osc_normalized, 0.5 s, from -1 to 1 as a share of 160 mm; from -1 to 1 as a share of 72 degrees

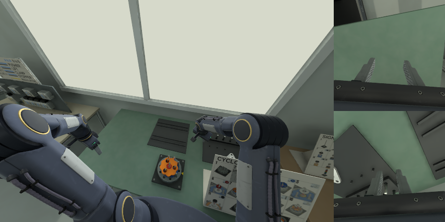R 568 -95 102, 25 -14 -96, 48 88 0, 28. L 278 500 181, 0 0 -100, 26 97 0, 60. Base. Camera 54 23 761, 73 19 -65, 25 -97 0

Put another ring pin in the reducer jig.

[0.619, -0.307, -0.036, -0.006, -0.001, 0.011, 0.49, 0.000, 0.000, 0.000, 0.000, 0.000, 0.000, -0.08, 0.000, 0.000, 0.000]
